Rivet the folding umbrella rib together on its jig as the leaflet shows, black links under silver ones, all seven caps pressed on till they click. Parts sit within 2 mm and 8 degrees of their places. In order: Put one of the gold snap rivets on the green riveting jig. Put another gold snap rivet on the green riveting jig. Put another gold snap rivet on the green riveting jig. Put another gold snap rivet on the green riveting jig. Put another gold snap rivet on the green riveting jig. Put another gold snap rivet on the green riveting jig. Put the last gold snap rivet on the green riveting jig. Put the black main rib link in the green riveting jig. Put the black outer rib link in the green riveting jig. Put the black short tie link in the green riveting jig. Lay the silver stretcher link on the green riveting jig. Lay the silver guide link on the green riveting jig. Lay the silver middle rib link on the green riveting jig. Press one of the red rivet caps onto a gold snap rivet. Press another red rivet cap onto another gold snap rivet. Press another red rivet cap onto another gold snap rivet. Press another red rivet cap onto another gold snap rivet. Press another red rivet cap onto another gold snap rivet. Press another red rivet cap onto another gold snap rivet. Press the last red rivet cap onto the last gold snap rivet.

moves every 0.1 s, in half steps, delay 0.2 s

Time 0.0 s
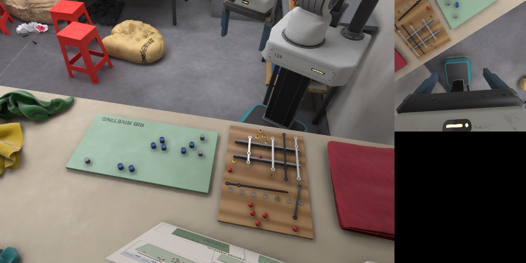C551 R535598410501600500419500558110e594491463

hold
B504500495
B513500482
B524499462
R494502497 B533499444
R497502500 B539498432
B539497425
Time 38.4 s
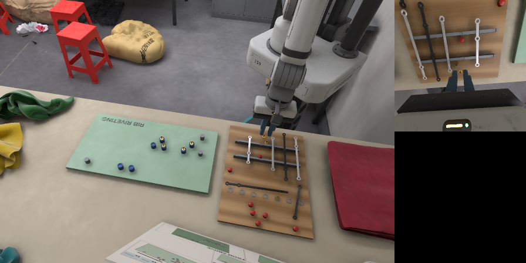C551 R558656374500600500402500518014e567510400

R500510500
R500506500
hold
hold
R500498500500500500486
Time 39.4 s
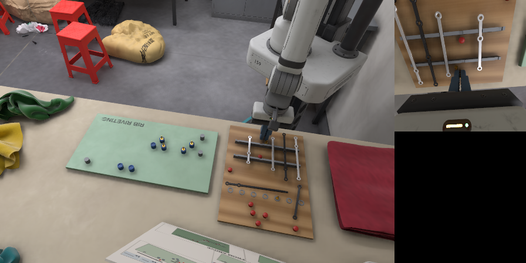C551 R558660374500600500402500519003e566512398

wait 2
R501484501
R499466501
R492448500
R479438497
R443450491
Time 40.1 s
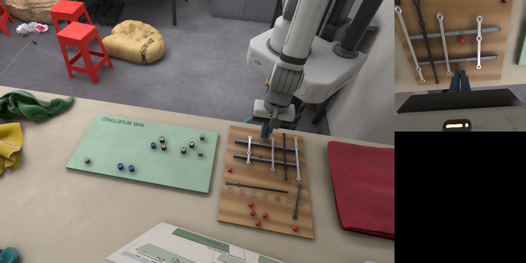C551 R557653374500600500402500518003e568507404

R410472488
R392490484
R389498484
R389500484500500503500
R389500484
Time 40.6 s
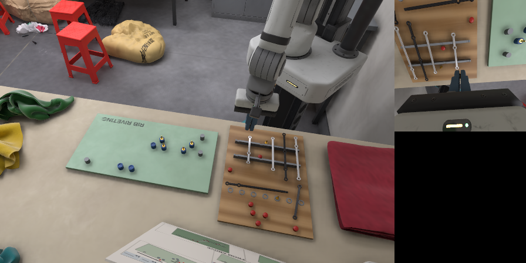C551 R535646371501600500402501518003e558507410

R389500484
R392500484
R392500484
R390500486
R390500486
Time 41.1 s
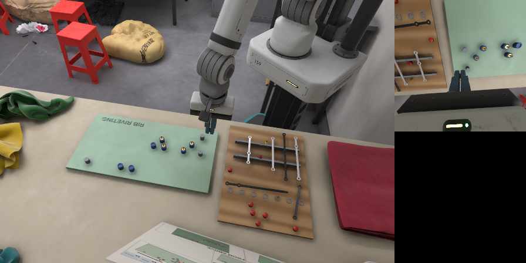C551 R505646367501600500402501518003e543514409

R392500484
R399502485
R410506488
R433514490
R454520493
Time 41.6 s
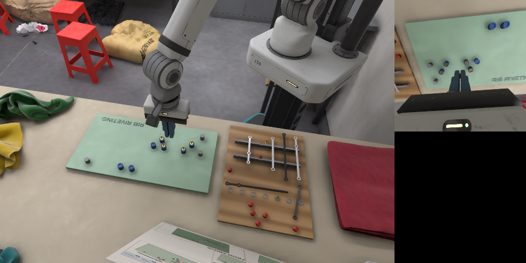C551 R477647363501600500402501518003e529526408

R476518497
R490512499
R499506499
hold
hold
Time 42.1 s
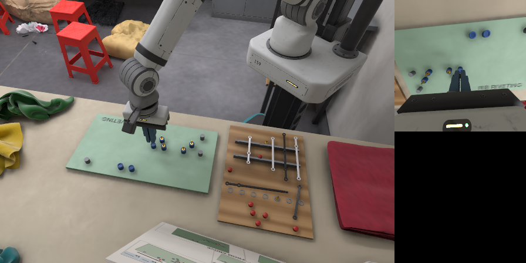C551 R471651362500600500402500518003e525531406

hold
hold
R501510501
R501522501
R500524500
R500518500
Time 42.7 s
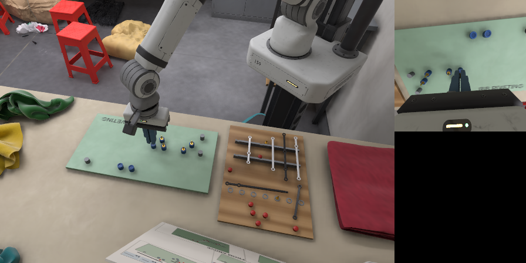C551 R471653362500600500402500518003e524532406

R500510500
R500508500
hold
hold
hold
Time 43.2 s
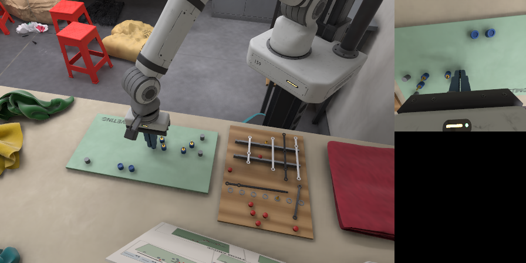C551 R471656362500600500402500518003e523534405

R501502501500500500511
hold
hold
hold
R500498500
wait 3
R500484500
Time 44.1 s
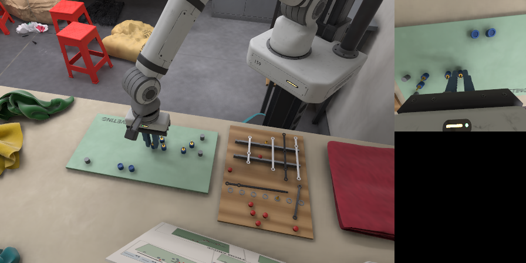C551 R471656362500600500402500518014e523534405

R503468500
R518454492
R538452483
R565466471
R586486460
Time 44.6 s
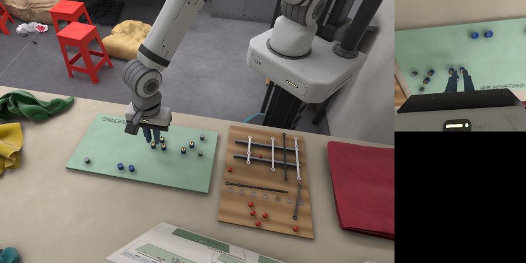C551 R475648360500600500402500519014e528528406

R596496455
R596500455
R597500457
R596500455
R596500455
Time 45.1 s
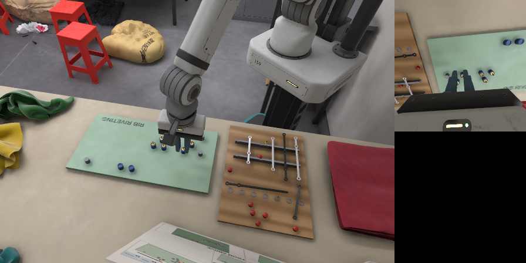C551 R502646347500600500402500518014e541522400

R595500457
R595500457
R596498455
R597498457
R597500457
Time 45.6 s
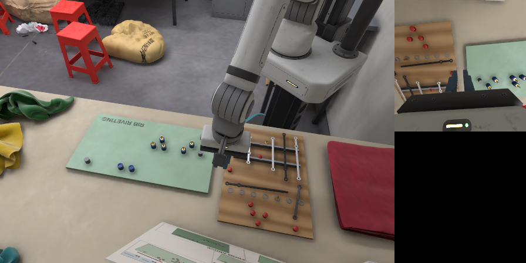C551 R528646335500600500402500519014e555520393

R595500457
R595502457
R589510460
R577518465
R553530475
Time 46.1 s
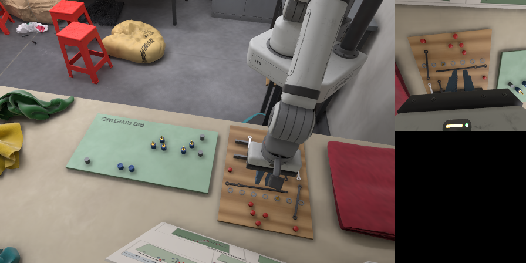C551 R553647324500600501402500518014e568522386

R529538486
R512530492
R504516498
hold
hold
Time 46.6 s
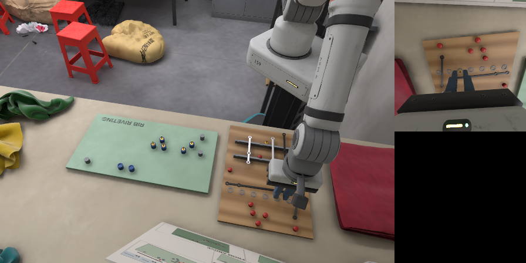C551 R559654321500600501402500519014e571526381

R500500500
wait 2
R500514500
R500526500
R500526500
R500518500
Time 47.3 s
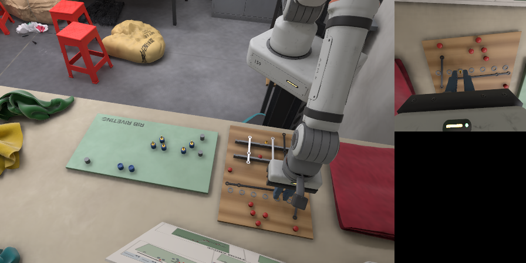C551 R559657321500600501402500518014e571528380

R500510503
R500506500
R500502500
hold
R500498500500502500486
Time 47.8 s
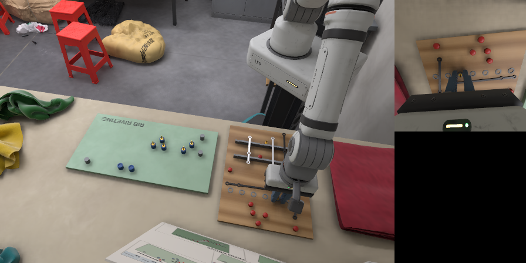C551 R559660321500600500402500518014e571530379

R500498500
R500500500500500500500
hold
hold
hold
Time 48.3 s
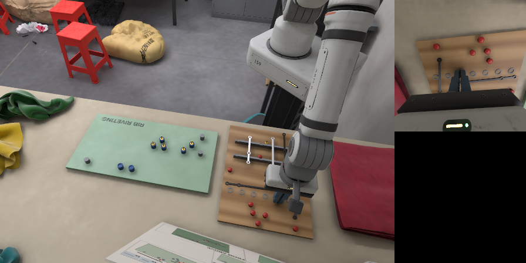C551 R559660321500600500402500519003e571530379

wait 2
R500484500
R499466501
R492446503
R479438505
R449450510
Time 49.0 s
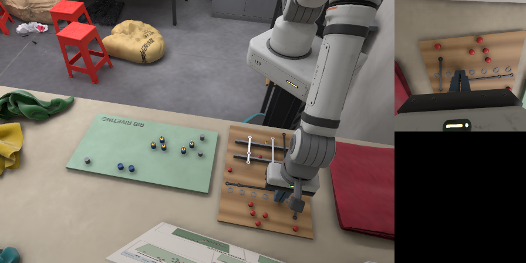C551 R558654321500600500402500519002e571526382

R420472516
R403488516
R400496519
R402500521
R402500521
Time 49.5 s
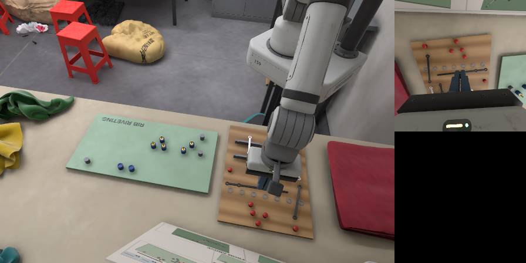C551 R540646325501600500402501519002e561523387

R402500521
R400500519
R400500519
R402500521
R402500521
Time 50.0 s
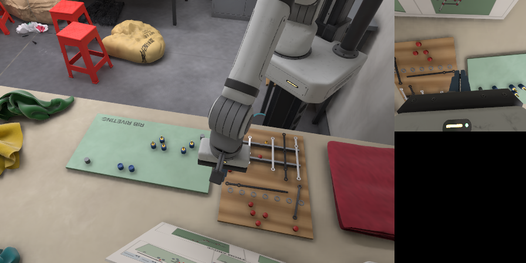C551 R513646330501600500402501519002e547527391

R403498519
R402500518
R400500519
R402500521
R402500521
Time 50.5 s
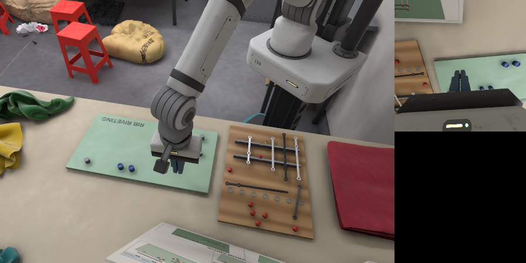C551 R484646336501600500402501519002e533535394

R406502519
R413504517
R433512514
R455520510
R476520505
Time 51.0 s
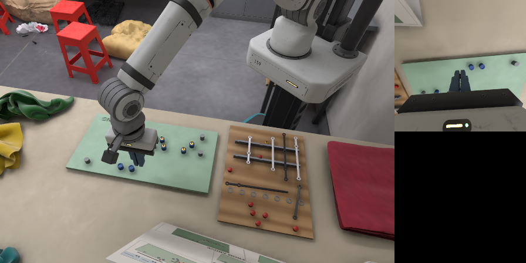C551 R462647341501600500402501519002e521547397

R492514500
hold
hold
hold
hold
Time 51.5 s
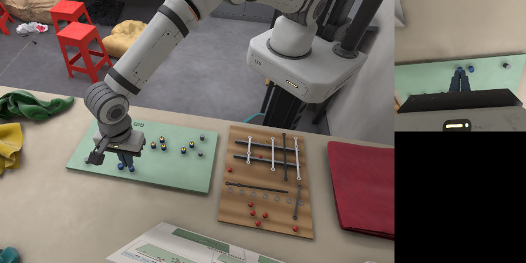C551 R457651341500600500402500519002e519550397

hold
R500512500
R500522500
R500524500
R500516500
R500510500
R500508500
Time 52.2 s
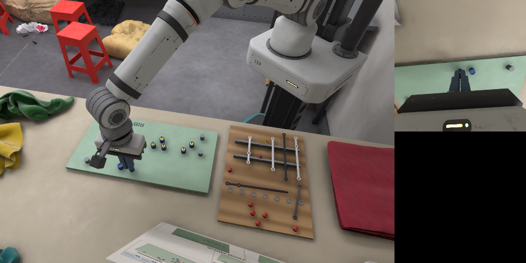C551 R457655341500600500402500519002e518553396

hold
R501504501
hold
hold
R500502500500500500512
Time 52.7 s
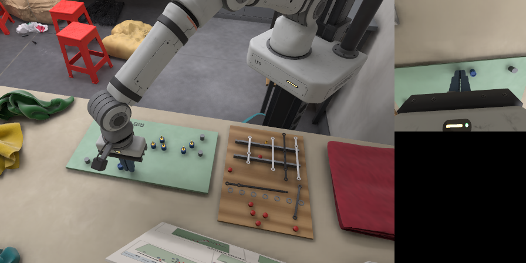C551 R457656341500600500402500519002e518553396

hold
hold
R500500500
hold
hold
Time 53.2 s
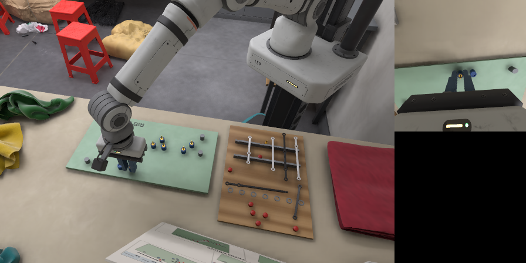C551 R457656341500600500402500519014e518554396

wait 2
R500484500
R503466503500500500495
R519454506500496500500
R539452511500492500500
R566466517500488500500
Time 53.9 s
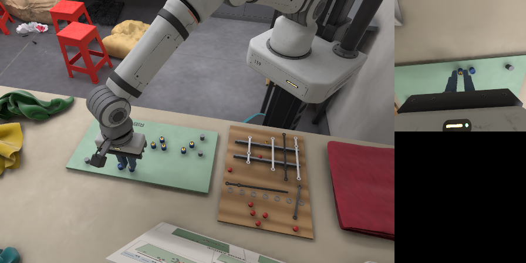C551 R460649342500600500401500517009e520549397

R586482525501486499500
R596494529501484499500
R596498529500484500500
R597500527500482500500
R597500527501482499500
